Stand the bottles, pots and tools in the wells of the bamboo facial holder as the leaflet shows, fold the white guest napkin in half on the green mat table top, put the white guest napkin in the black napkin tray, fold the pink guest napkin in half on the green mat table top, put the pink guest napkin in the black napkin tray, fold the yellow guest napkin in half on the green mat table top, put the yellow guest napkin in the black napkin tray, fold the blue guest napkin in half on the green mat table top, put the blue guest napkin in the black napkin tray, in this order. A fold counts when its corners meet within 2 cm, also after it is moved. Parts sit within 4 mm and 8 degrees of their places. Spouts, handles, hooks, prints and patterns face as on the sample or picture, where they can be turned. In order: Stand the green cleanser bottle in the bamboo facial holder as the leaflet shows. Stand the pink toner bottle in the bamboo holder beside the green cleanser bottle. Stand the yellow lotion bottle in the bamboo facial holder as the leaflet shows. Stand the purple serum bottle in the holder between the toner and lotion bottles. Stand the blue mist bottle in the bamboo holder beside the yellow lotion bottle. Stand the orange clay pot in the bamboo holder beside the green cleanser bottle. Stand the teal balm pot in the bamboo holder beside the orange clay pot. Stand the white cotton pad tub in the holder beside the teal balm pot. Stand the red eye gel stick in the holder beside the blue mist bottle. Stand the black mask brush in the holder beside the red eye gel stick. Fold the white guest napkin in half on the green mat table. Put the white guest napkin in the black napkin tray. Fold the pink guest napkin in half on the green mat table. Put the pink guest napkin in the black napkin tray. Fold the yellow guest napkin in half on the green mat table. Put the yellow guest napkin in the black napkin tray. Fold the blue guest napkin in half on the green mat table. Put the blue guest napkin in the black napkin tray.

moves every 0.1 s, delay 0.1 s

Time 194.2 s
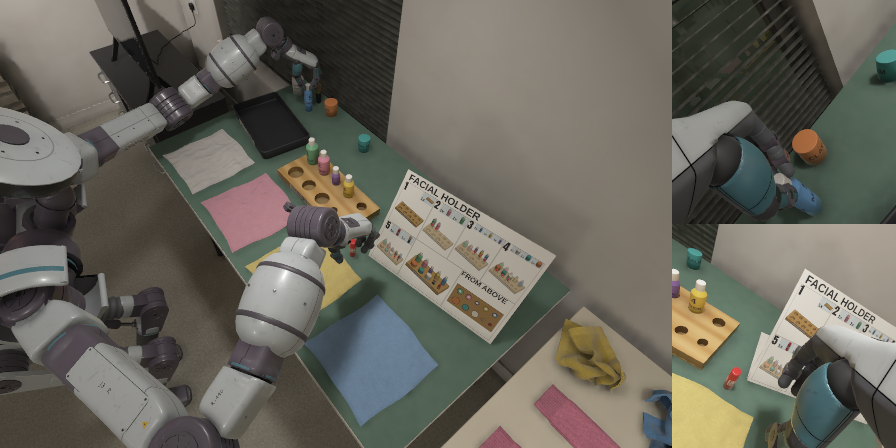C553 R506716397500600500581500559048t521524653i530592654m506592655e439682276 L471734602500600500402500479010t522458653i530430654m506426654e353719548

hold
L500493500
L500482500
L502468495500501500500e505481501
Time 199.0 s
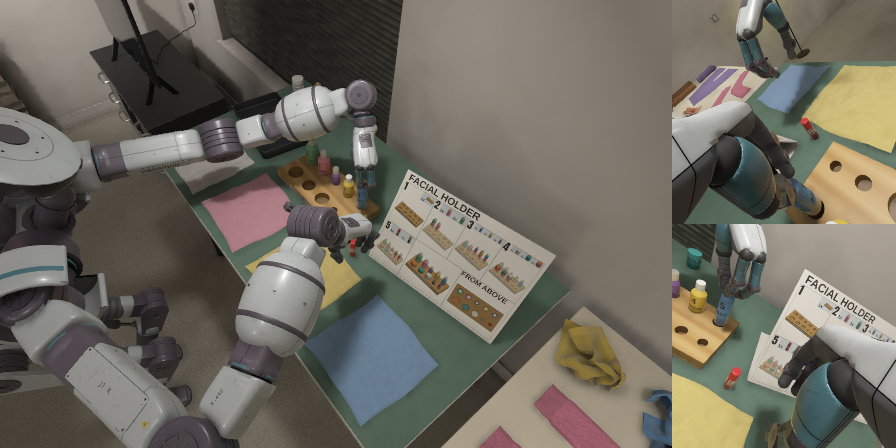C553 R506716397500600500581500559048t521524653i530592654m506592655e439682276 L516725463501600497483503598009t521458653i529431654m505426655e411703488

hold
hold
L499501501500498500500
L499501502500496500500
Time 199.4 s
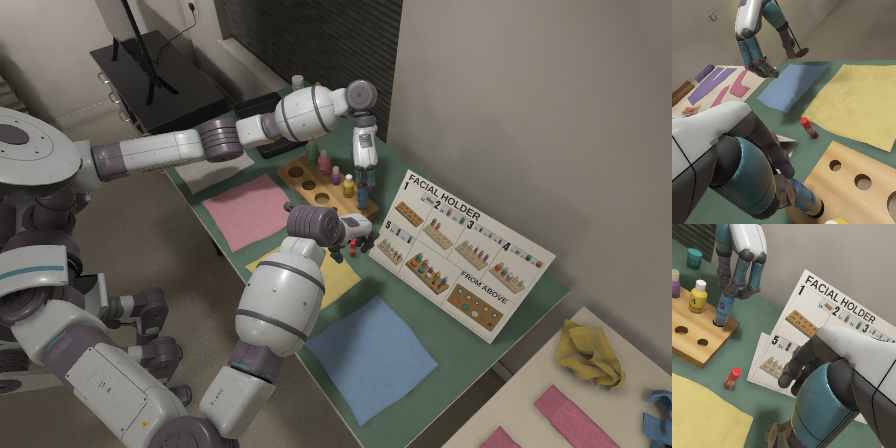C553 R505716397500600500581500559048t521524653i530592654m506592655e439682276 L516725463501600498483502598009t521458653i529431654m505426655e411703488

L499502503499495500500
L500501502499496500500
hold
L500501500
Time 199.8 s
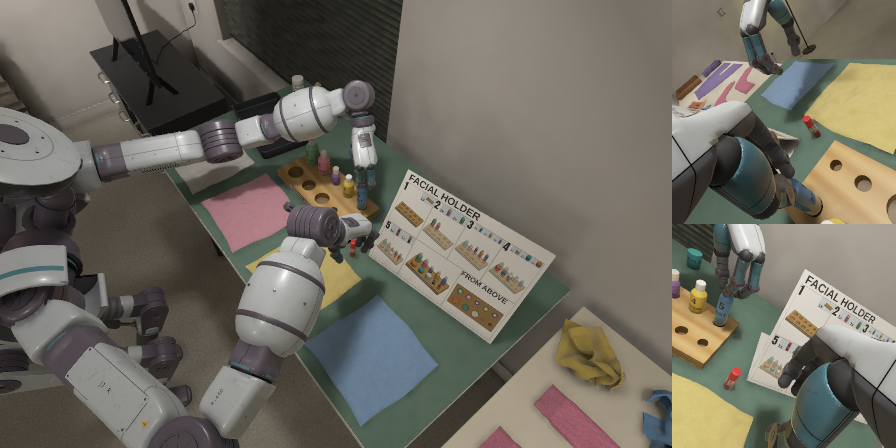C553 R505716397500600500581500559048t521524653i530592654m506592655e439682276 L516725464501600497477503597009t521458653i529431654m505426655e409707490

L500501500
L500502500
hold
L500502500
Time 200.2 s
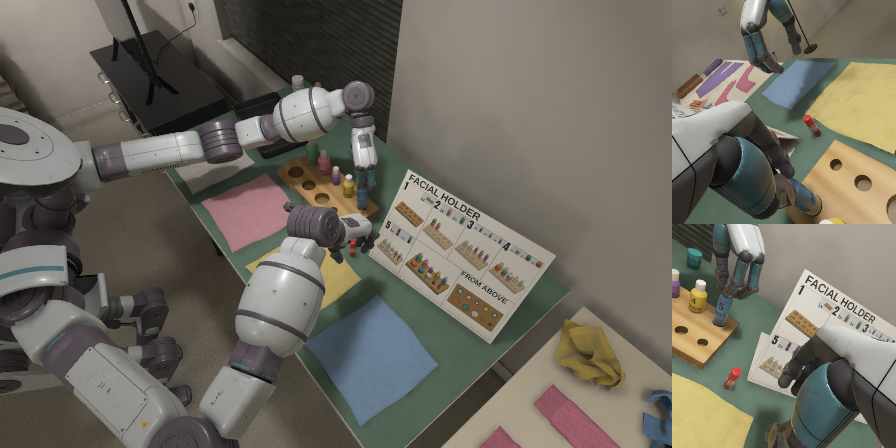C553 R505716397500600500581500559048t521524653i530592654m506592655e439682276 L516726464501600497477503597009t521458653i529431654m505426655e409707490

L500502500
L500503500
L500504500
L500505500
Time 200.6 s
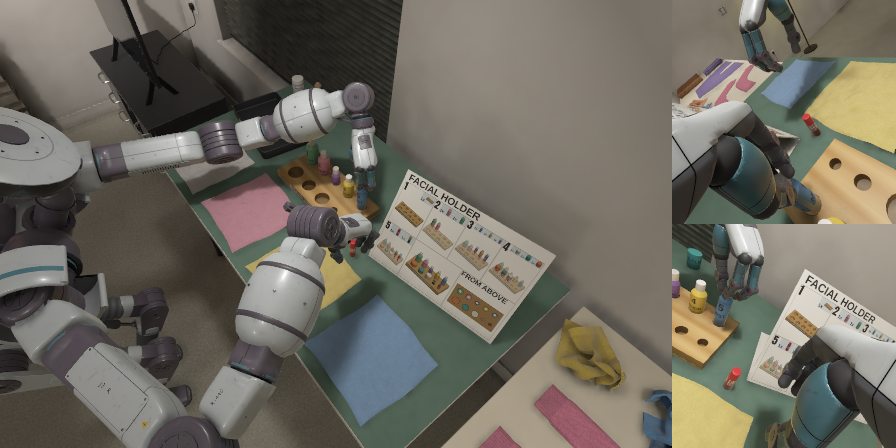C553 R505716397500600500581500559048t521524653i530592654m506592655e439682276 L516727464501600497477503597009t521458653i529431654m505426655e409707490

L500505500
L500505500
L500505500
L500506500
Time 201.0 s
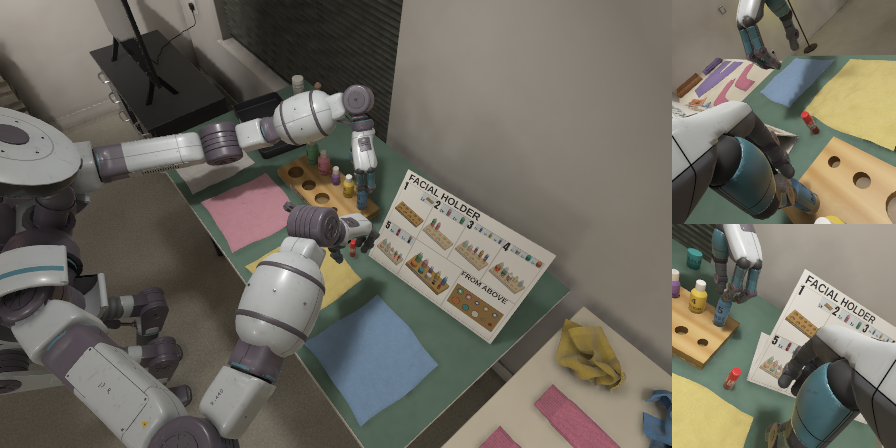C553 R505716397500600500581500559048t521524653i530592654m506592655e439682276 L516729464501600497477503597009t521458653i529431654m505426655e409709490

L500505500
L499505500
L499504500
L500503500t500488496i500505498m501508496
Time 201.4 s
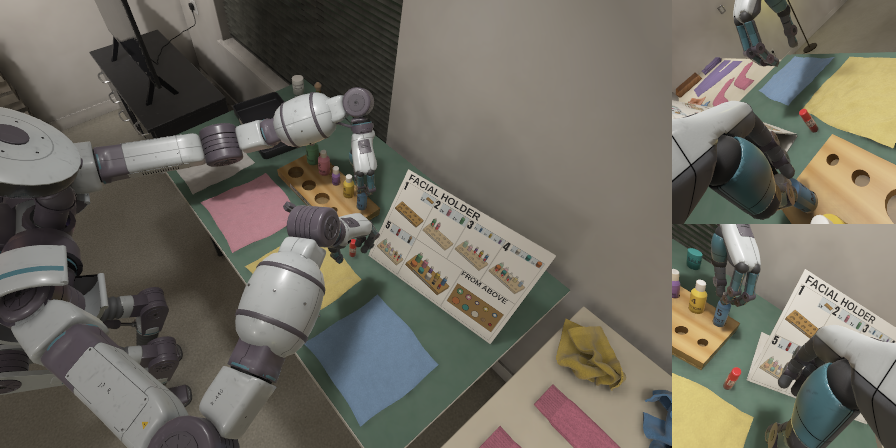C553 R506716397500600500581500559048t521524653i530592654m506592655e439682276 L516731464501600497477503597009t521458653i529431654m505426655e409711491

L500504500
hold
L501500500
L501500501
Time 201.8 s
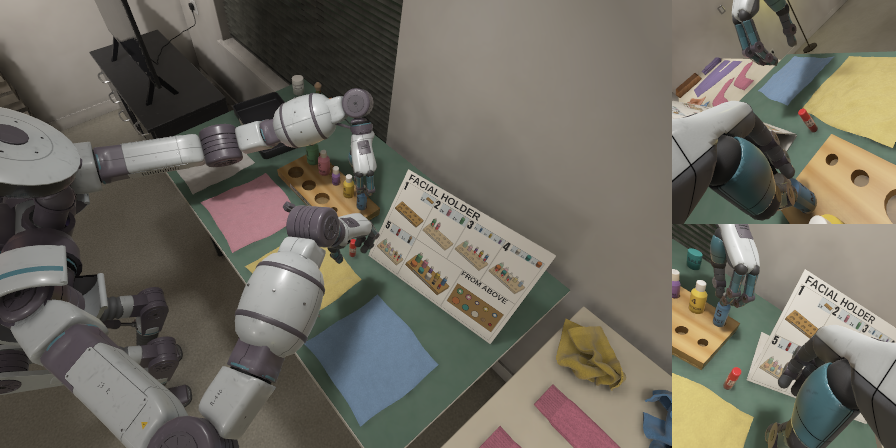C553 R505716397500600500581500559048t521524653i530592654m506592655e439682276 L516732464501600497477503597009t521458653i530431654m506426654e408711491

hold
hold
hold
hold
Lt500489497i500504499m501507497
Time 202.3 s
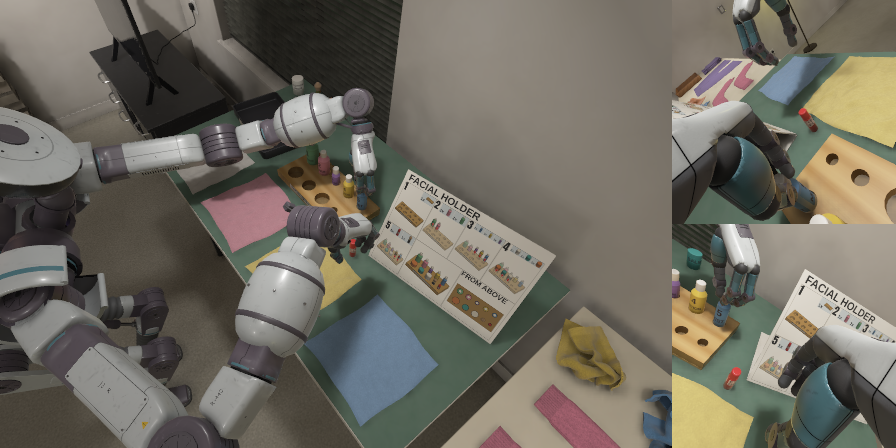C553 R505716397500600500581500559048t521524653i530592654m506592655e439682276 L516731464501600497477503597011t522459653i529431654m505426654e409710491

Lt500495499i500502500m500503499
Lt500501500i499500500m499500500
Li500499500m500499500
L500501500t500501500
Li500499500m501499500
Lt500502500i500498500m500498500
Lt500506500i500492500m500494500
Lt500510500i500485500m500490500
Lt500511500i500485501m500489500
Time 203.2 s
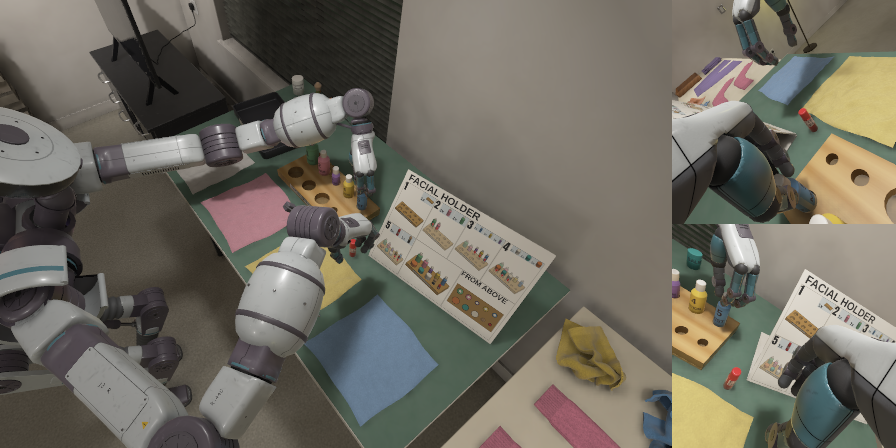C553 R505716397500600500581500559048t521524653i530592654m506592655e439682276 L516732464501600497477503597020t521463653i530425654m506421654e409711491

Lt500510500i500487501m500490500
Lt500506500m500495500
Li500497500
hold
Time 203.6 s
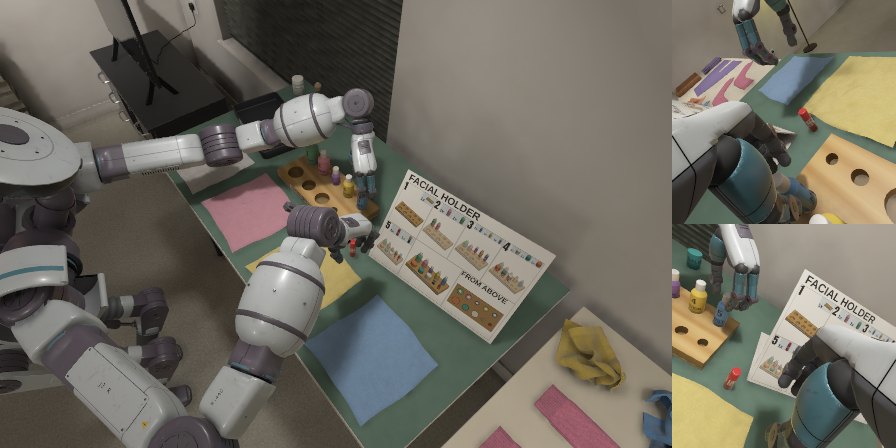C553 R505716397500600500581500559048t521524653i530592654m506592655e439682276 L516732464501600497477503597044t521474653i530410655m506410655e409711491

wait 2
L500488500t500501500i500498500m500498500
L499475501t500504500i500495500m500495500
L497462508501499500500t500508500i500492500m500492500
L494461519501497499500t500511500i500490500m500490500e496477515
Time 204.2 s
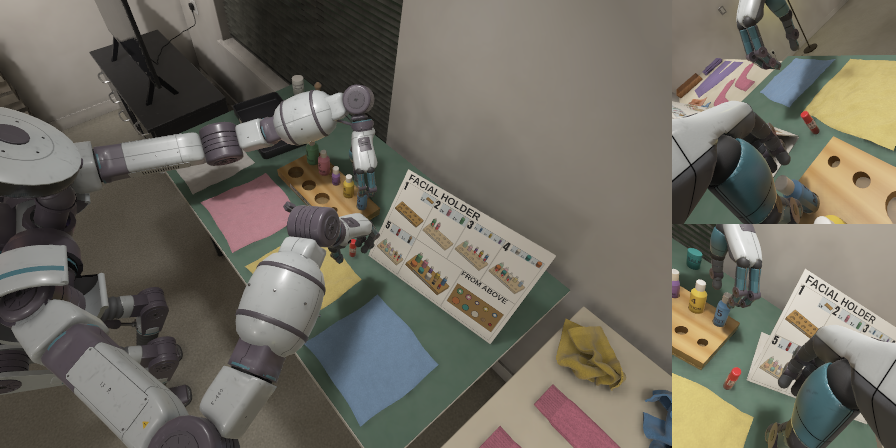C553 R506716397500600500581500559048t521524653i530592654m506592655e439682276 L516727464501600497477503597047t521476653i530408655m506408655e409708490

L491473536501493499500t500512500i500489500m500489500e487486529
L488490549501490498500t500512500i500489500m500489500e480502538
L486502555501489498500i500492500m500492500e477512539
L486502555501489498500
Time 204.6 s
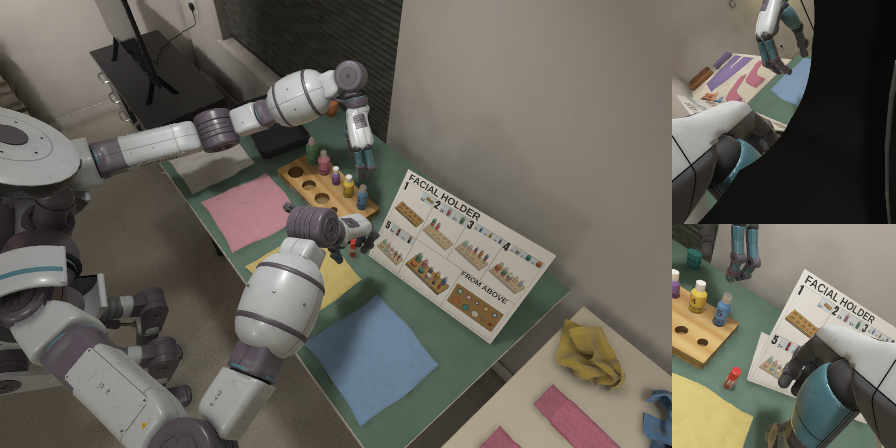C553 R505716397500600500581500559048t521524653i530592654m506592655e439682276 L512716480503600499467502594077t521490653i530394655m506394655e403704504

L486501554501489498500
L486500553501489498500
L486502554502489498500
L486502554502489498500
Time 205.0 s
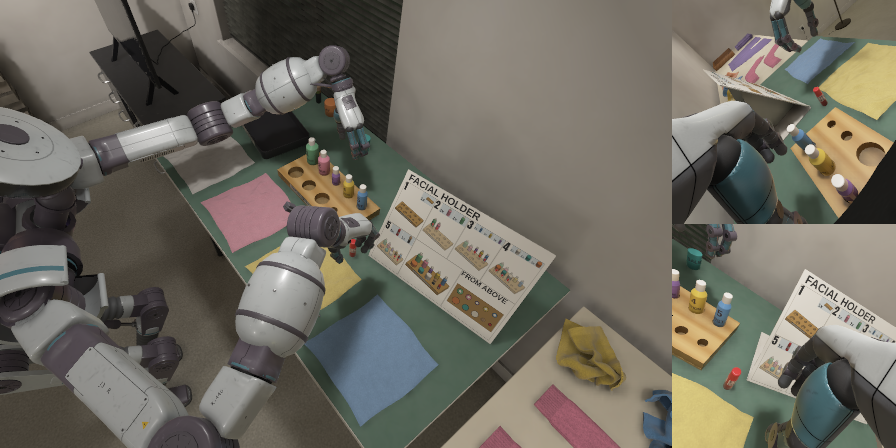C553 R505716397500600500581500559048t521524653i530592654m506592655e439682276 L508717499506600501455502589082t521493653i530391655m506391655e396707514

L486501554502489498500
L486501553501489498500
L486501553501489498500e477501523
L486502554502489498500e478499522
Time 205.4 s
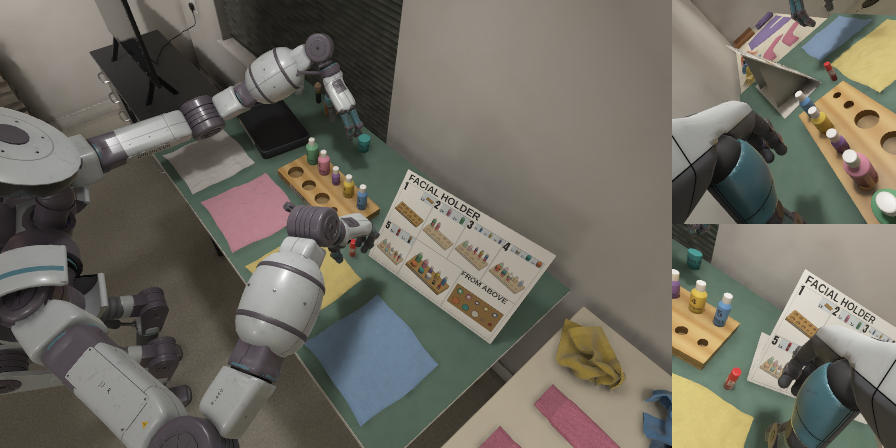C553 R505716397500600500581500559048t521524653i530592654m506592655e439682276 L503717521508600504441501581082t521493653i530391655m506391655e388709524

L486501554502489497500e479499521
L487502553502489497500e481501517
L487503554502489498500e485502512
L489505553502489498500e487500511
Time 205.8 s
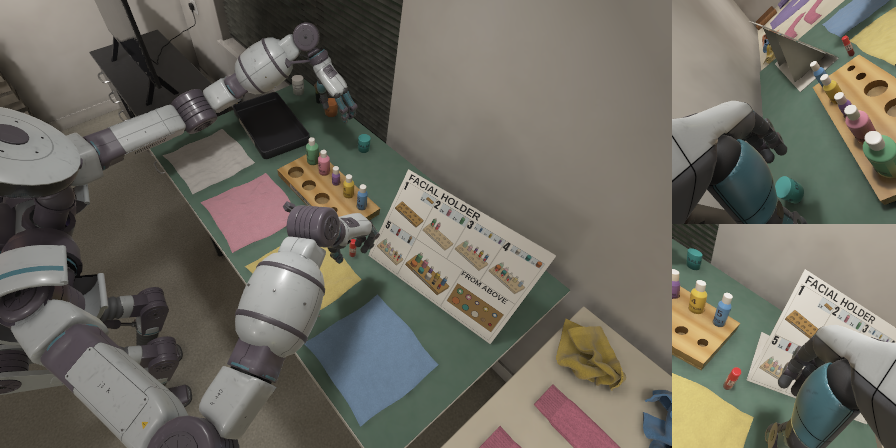C553 R505716397500600500581500559048t521524653i530592654m506592655e439682276 L497718546511599508428502569082t521493653i530391655m506391655e378709533

L490508553502489498500
L491511553502489498500
L493513553502489498500
L496517551503489498500
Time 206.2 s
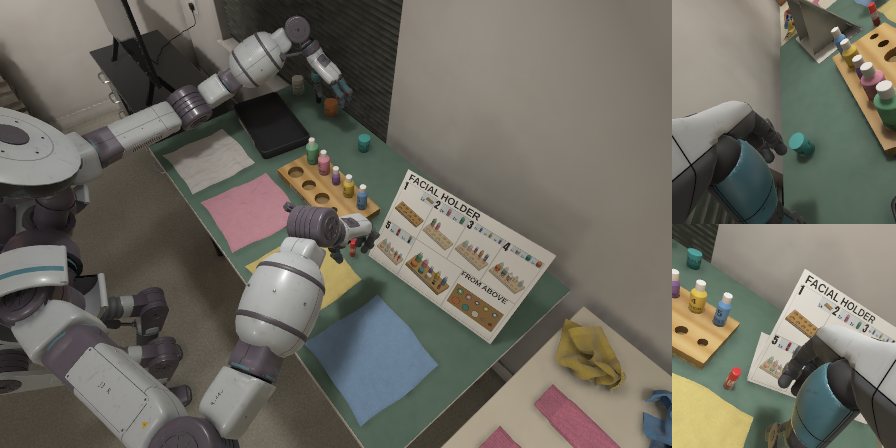C553 R505716397500600500581500559048t521524653i530592654m506592655e439682276 L493722568512599511418503558082t521493653i530391655m506391655e374708537

L497520550503489497500
L498523549502489497500
L499527541502491498500
L501530530502494499500
